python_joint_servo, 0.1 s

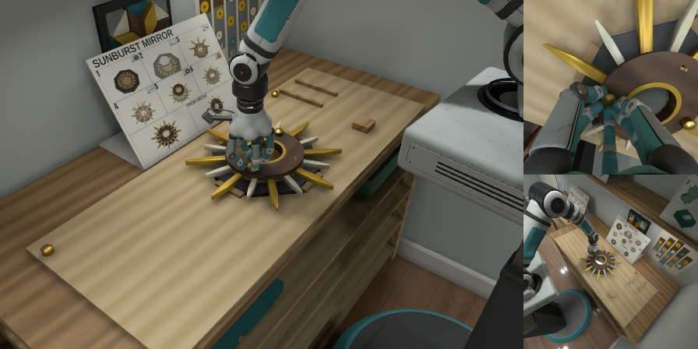R joints -21 48 104 -1 28 127, 538 181 71, 0 -1 -100, -25 -97 1, 19, tips 0 -23 147, 8 10 146, -5 13 147, -12 11 149, -20 -6 147. Torso joints 788. Base. Camera -103 817 743, 54 -57 -62, -72 -69 1
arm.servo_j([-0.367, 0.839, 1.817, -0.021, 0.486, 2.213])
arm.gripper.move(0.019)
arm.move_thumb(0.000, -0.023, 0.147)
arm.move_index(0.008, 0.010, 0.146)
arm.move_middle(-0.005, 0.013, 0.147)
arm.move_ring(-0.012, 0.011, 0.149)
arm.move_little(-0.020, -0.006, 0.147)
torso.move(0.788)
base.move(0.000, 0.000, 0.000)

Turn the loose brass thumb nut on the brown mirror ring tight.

arm.servo_j([-0.369, 0.856, 1.811, -0.011, 0.473, 2.202])
arm.gripper.move(0.002)
arm.move_thumb(0.000, -0.015, 0.144)
arm.move_index(0.001, 0.000, 0.143)
arm.move_middle(-0.002, -0.002, 0.142)
arm.move_ring(-0.001, 0.001, 0.142)
arm.move_little(-0.010, -0.003, 0.143)
